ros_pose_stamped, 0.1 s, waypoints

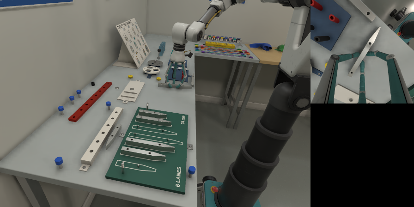R 402 -340 17, 0 0 -100, -12 99 0, 25, tips 0 -16 201, 18 10 200, -17 10 200. Base. Camera 378 591 473, 11 -84 -54, -98 -17 7
pose: {position: {x: 0.4021, y: -0.3398, z: 0.0168}, orientation: {x: -0.059, y: 0.998, z: -0.001, w: 0.002}}
gripper: {position: 0.0250}
thumb: {thumb_x: 0.0000, thumb_y: -0.0161, thumb_z: 0.2014}
index: {index_x: 0.0175, index_y: 0.0104, index_z: 0.1997}
middle: {middle_x: -0.0173, middle_y: 0.0105, middle_z: 0.1999}
base: {forward: 0.0000, left: 0.0000, turn_left: 0.000}

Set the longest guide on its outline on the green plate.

pose: {position: {x: 0.4021, y: -0.3388, z: 0.0165}, orientation: {x: -0.059, y: 0.998, z: 0.000, w: 0.002}}
gripper: {position: 0.0091}
thumb: {thumb_x: 0.0000, thumb_y: 0.0038, thumb_z: 0.1962}
index: {index_x: 0.0172, index_y: 0.0099, index_z: 0.1997}
middle: {middle_x: -0.0172, middle_y: 0.0082, middle_z: 0.1986}
base: {forward: 0.0000, left: 0.0005, turn_left: 0.000}
